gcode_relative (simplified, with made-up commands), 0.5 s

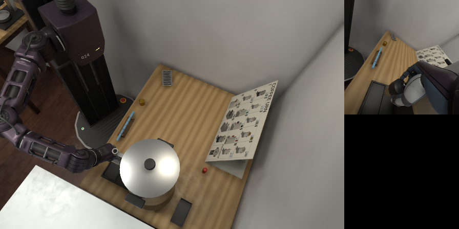R 488 -208 186, 0 1 -100, -2 100 1, 27, tips 13 12 105, 13 66 105, 6 37 62, -8 34 56, -18 33 50. Base. Camera 861 -264 1152, -31 35 -88, 68 73 5

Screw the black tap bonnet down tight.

G91 G1 X0.0 Y-0.1 Z0.4 A-0.1 B0.0 C0.3 S19.6
M100 (thumb) -0.5 5.2 0.0
M100 (index) -0.7 -4.5 0.0
